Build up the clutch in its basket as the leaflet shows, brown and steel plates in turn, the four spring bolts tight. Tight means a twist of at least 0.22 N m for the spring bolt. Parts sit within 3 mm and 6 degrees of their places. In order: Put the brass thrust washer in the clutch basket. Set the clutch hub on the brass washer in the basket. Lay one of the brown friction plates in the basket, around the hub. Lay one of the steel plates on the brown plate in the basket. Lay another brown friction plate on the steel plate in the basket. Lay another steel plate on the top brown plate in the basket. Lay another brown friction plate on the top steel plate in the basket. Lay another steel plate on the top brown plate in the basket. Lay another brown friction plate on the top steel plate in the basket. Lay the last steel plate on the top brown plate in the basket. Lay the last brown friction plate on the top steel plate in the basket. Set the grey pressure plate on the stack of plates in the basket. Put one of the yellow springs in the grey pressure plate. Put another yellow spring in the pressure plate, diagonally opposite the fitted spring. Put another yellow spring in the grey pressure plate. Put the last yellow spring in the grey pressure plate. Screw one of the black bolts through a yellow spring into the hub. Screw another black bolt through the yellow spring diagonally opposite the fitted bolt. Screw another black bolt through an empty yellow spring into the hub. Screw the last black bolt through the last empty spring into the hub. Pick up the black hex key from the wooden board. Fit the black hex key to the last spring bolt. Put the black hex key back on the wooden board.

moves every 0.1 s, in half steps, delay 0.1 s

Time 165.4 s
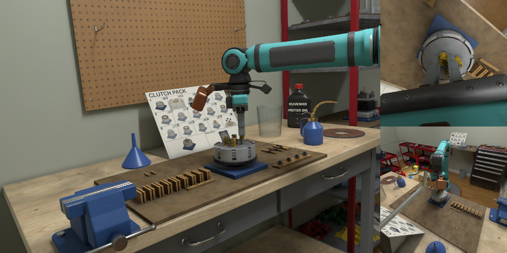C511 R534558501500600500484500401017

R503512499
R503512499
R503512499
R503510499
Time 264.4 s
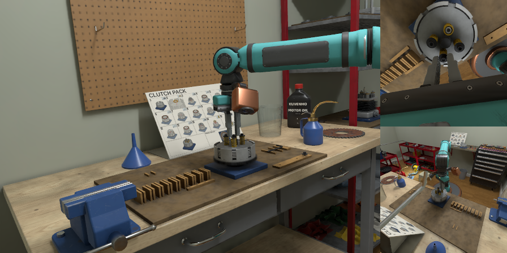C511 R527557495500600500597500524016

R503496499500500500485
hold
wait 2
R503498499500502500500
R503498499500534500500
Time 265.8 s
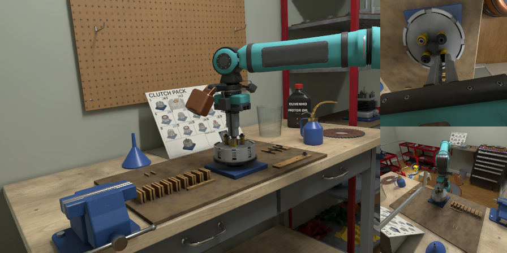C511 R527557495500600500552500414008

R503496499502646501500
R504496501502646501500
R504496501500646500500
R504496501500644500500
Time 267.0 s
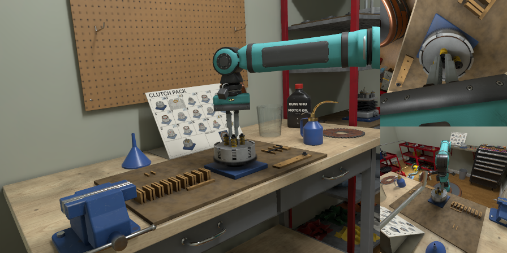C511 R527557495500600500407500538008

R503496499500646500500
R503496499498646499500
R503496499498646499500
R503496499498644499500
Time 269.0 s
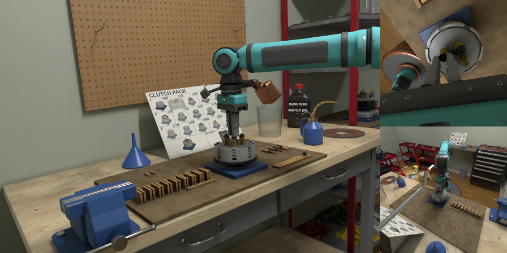C511 R527557495501600500451500587015

R503498499500354500500
R503498499499356502500
R503498499499356502500
R502498501501356503500
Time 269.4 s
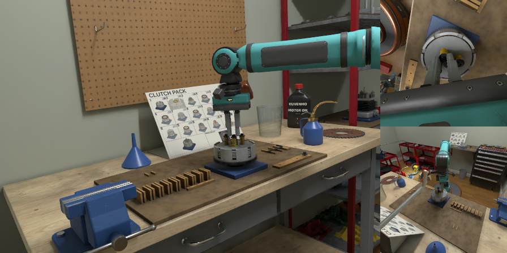C511 R527557495501600500403501522015

R503496499501356503500
R503496499501356503500
R504496501500356500500
R504498501500356500500
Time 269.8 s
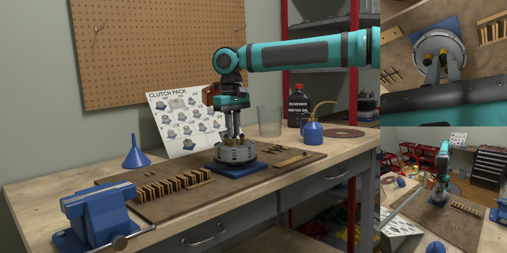C511 R527557495500600500418500443015

R502498501500356500500
R503498499499354502500
R503498499499354502500
R503498499499356502500
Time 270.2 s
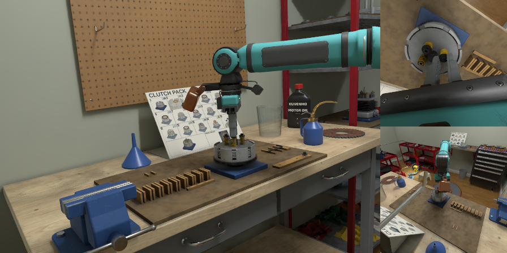C511 R527557495500600501486501401015

R503496499500356500500
R502496501500356500500
R503496499498356499500
R503498499498356499500
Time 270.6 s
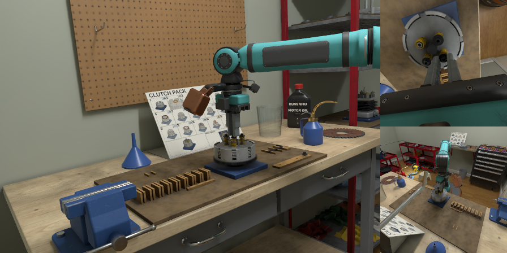C511 R527557495500600501572501430015

R503498499498356499500
R503498499500358500500
R503498499500392500500
R503498499500438500500
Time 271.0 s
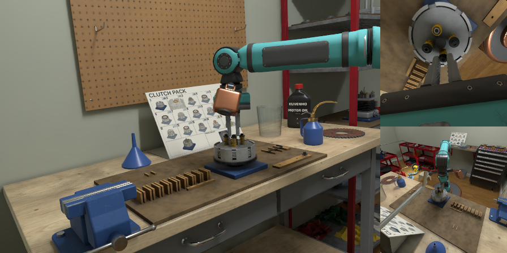C511 R527557495500600500600500495015

hold
hold
hold
hold
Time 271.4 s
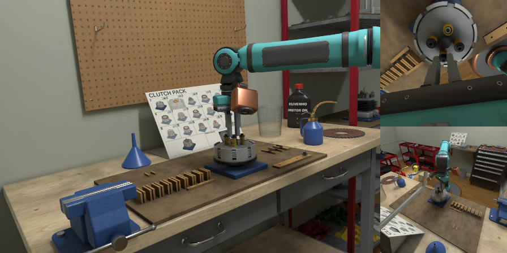C511 R527557495500600500597500522015

R503496499500500500485
hold
hold
hold
R503498499500516500500
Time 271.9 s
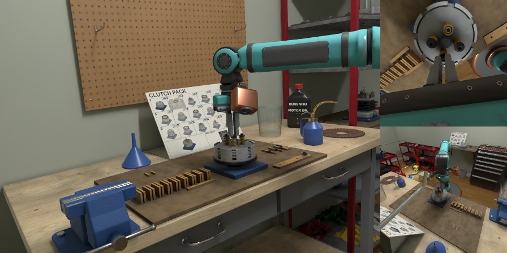C511 R527557495500600500597500522008

R503498499500560500500
R503498499500602500500
R503498499500630500500
R503498499499640502500
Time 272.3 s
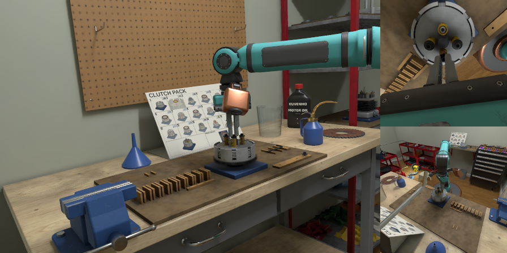C511 R527557495500600500600500496008

R503498499501644503500
R504498501502644501500
R503498499502644501500
R502498501500644500500
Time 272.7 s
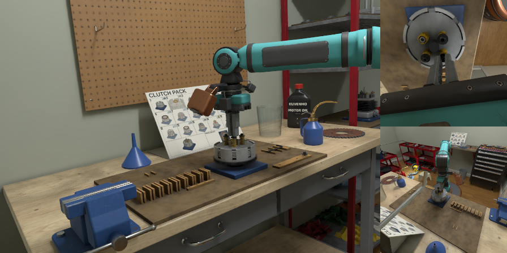C511 R527557495500600500557500418008

R503498499500644500500
R504498501502644501500
R504498501503644499500
R504498501503644499500
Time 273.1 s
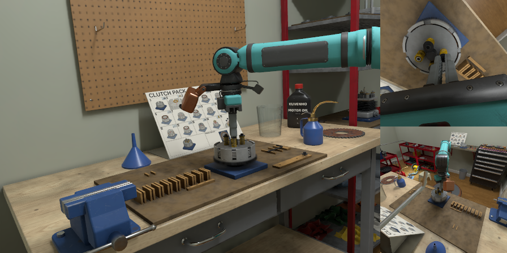C511 R527557495500600500479500402008

R503498499501646498500
R503498499501646498500
R503498499501644498500
R504498501501644498500
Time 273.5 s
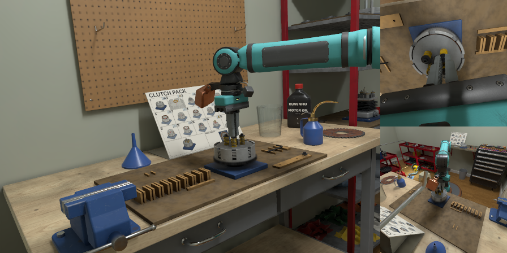C511 R527557495500600500419500442008

R504498501500644500500
R504498501500644500500
R503498499501644498500
R503498499501644498500
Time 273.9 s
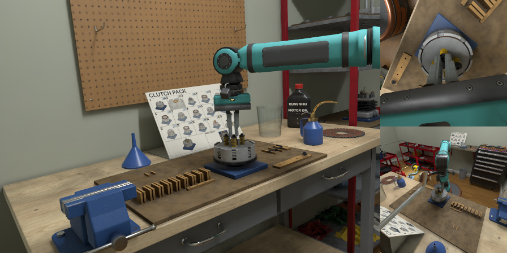C511 R527557495499600500405500530008

R503498499499646497500
R503498499498646499500
R503498499498646499500
R504498501500644500500
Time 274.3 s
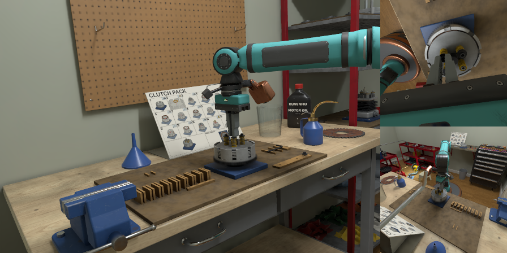C511 R527557495500600500459500591008

R503498499500634500500
R503498499500594500500
hold
hold
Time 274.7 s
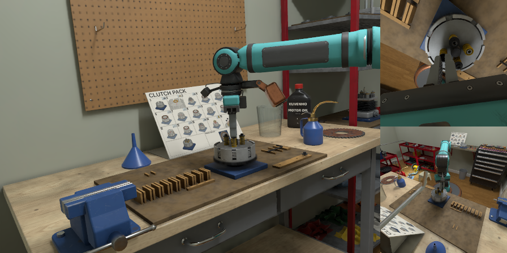C511 R527557495500600500525500597008

hold
hold
R504498501500500500510
R503498499500500500507
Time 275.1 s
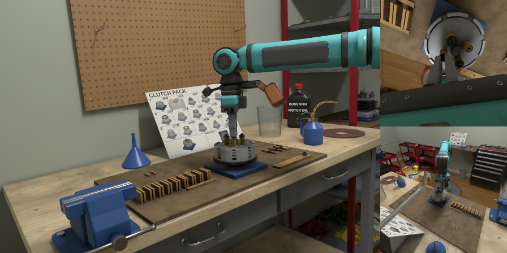C511 R527557495500600500529500596008

hold
R503496499500472500500
R503498499500428500500
R503498499500386500500
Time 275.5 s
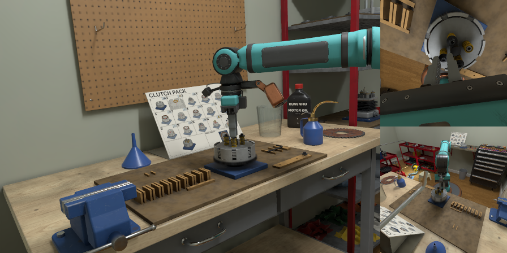C511 R527557495500600500526500597015

R503498499500366500500
R503496499500358500500
R503496499500356500500
R503496499500356500500
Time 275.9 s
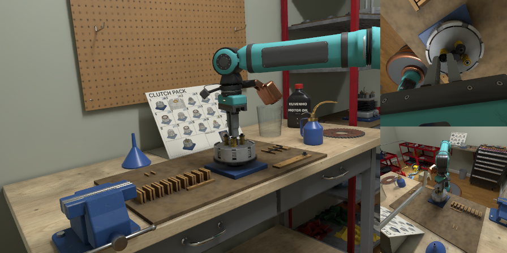C511 R527557495500600500449500586015

R503498499500356500500
R503498499500356500500
R503498499499354502500
R503498499499354502500
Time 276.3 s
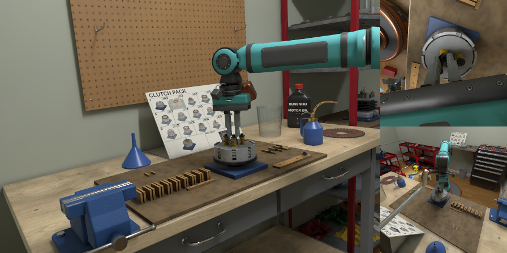C511 R527557495501600500405501531015

R504496501501356503500
R504496501501356503500
R503496499501356503500
R502498501500356500500
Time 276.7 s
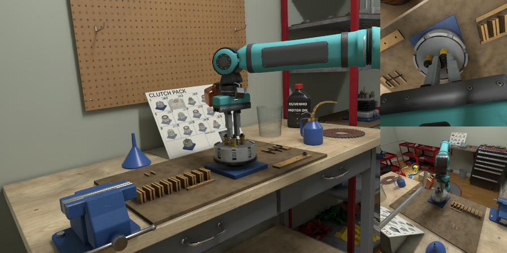C511 R527557495500600500419500442015

R502498501500356500500
R502498501500356500500
R503498499499356502500
R503498499499356502500
